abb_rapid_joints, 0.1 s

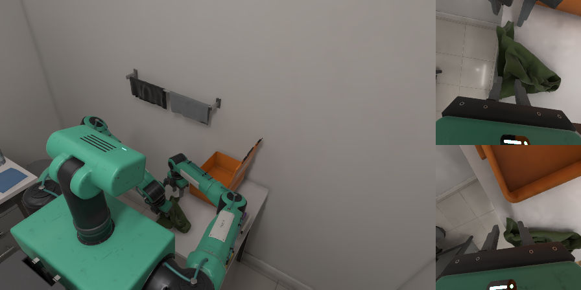R joints 75 -7 -92 64 76 -83 86, 587 160 46, 0 0 -100, -24 -97 0, 42. L joints 90 36 -119 128 -126 70 -77, 448 135 49, 27 0 -96, 1 -100 1, 28. Torso joints 653. Base. Camera -135 -372 1063, 72 34 -61, 49 -86 10
T_ROB_R: MoveAbsJ [74.6,-6.6,-92.4,64.2,76.0,-82.9,85.7], vmax, fine, tool0;
T_ROB_R: g_MoveTo 42.0;
T_ROB_L: MoveAbsJ [89.6,36.4,-119.4,128.1,-126.4,69.7,-77.2], vmax, fine, tool0;
T_ROB_L: g_MoveTo 27.6;
Set_torso [652.7];
Set_base [0.0,0.0,0.0];

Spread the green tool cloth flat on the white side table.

T_ROB_R: MoveAbsJ [74.3,-6.5,-92.5,64.1,75.9,-82.6,85.4], vmax, fine, tool0;
T_ROB_L: MoveAbsJ [89.6,33.9,-118.3,127.5,-125.5,71.2,-75.9], vmax, fine, tool0;
T_ROB_L: g_MoveTo 30.6;
Set_base [0.0,-0.2,0.0];
